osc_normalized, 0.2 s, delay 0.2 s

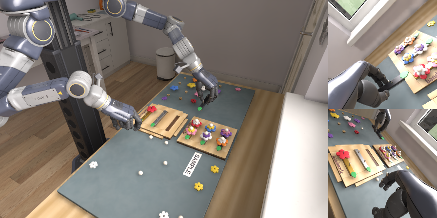R 375 -170 91, -4 7 -100, 87 50 0, 50, tips 15 14 124, 24 79 125, 6 79 125, -10 40 65, -22 39 59. L 580 122 98, 1 5 -100, -100 4 -1, 12, tips 15 -33 124, 23 -60 126, 6 -60 125, -10 -43 56, -22 -42 50. Base. Camera 798 -617 614, -40 69 -60, 88 48 -3

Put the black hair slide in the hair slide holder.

[-0.073, -0.270, -0.005, 0.027, 0.016, 0.203, -0.02, 0.000, 0.000, 0.000, 0.000, 0.000, 0.000, 0.000, 0.000, 0.000, 0.000, 0.000, 0.000, 0.000, 0.000, 0.000, -0.171, -0.236, -0.020, 0.017, -0.007, 0.015, 1.00, 0.000, 0.000, 0.000, 0.000, 0.000, 0.000, 0.000, 0.000, 0.000, 0.000, 0.000, 0.000, 0.000, 0.000, 0.000, 0.000, 0.000, 0.000]
